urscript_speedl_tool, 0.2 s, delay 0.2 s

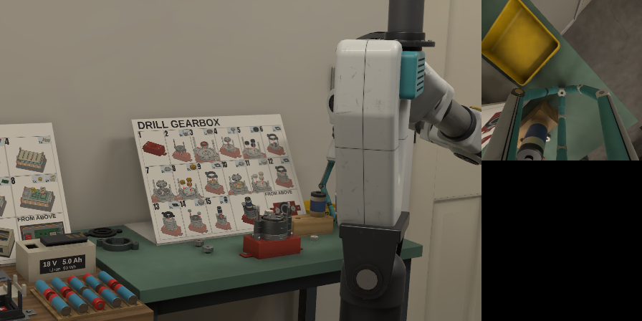R 265 478 1895, 0 100 0, 72 0 -69, 14, tips 0 -13 199, 11 7 199, -12 7 199. Base. Camera 500, 1 18 98, 100 -4 0

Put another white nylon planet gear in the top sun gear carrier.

speedl(in_tool([-0.127, 0.023, -0.172, 0.01, 0.00, 0.12]), a=5)
rq_move(255)
set_thumb([0.000, 0.000, 0.000])
set_index([0.000, 0.000, 0.000])
set_middle([0.000, 0.000, 0.000])
set_base([0.000, 0.000, 0.00])
